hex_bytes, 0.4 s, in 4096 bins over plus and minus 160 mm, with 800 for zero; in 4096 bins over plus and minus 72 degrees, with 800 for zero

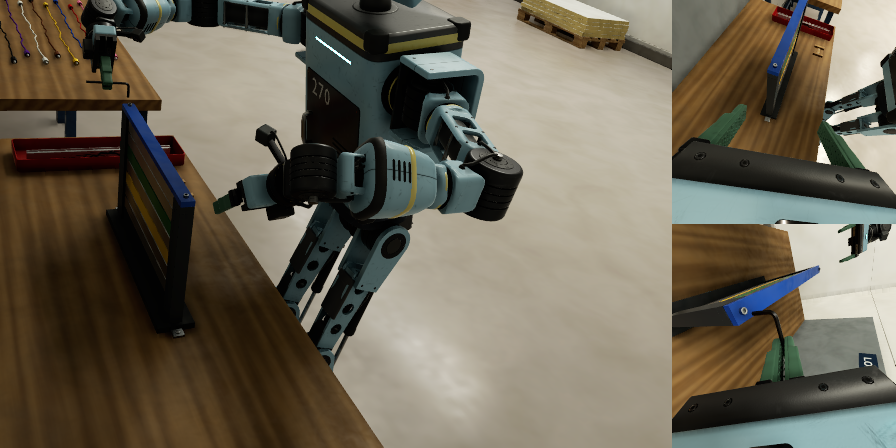R -411 585 1499, 34 49 -80, 19 -87 -45, 4. L -38 566 1022, -43 66 61, 82 1 57, 100. Base. Camera 946, 10 49 87, 98 -20 0

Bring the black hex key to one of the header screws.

8307A083F8027ED7FBFFF800800800800800800178800800800
